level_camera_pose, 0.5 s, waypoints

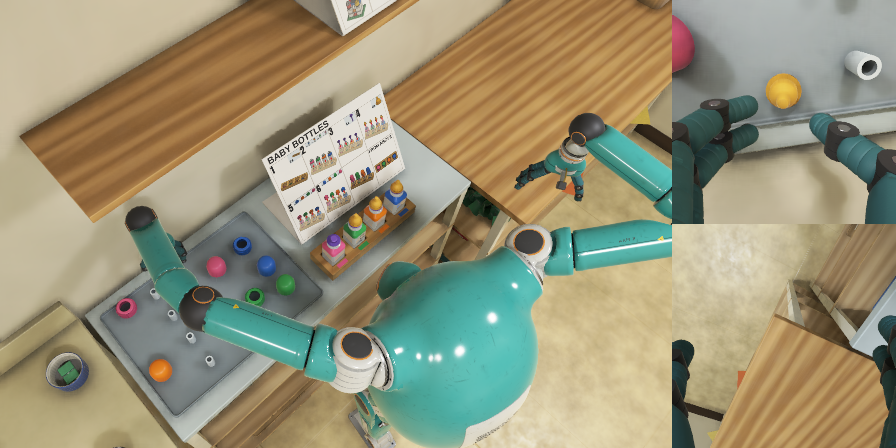R 554 1171 771, 0 100 1, -95 0 30, 126, tips 0 -75 146, 12 74 147, -12 74 147. L -434 1376 652, 1 100 0, -86 1 -50, 36, tips 0 27 146, 12 -26 146, -12 -26 147. Base. Camera 1453, 1 87 49, 100 -2 0
R639793443500600501405500530126t500500500i500500500m500500500 L391844413501600500414501450036t500500500i500500500m500500500 B500500500

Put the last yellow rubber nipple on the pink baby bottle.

L392857413501600500414501450036i500500501
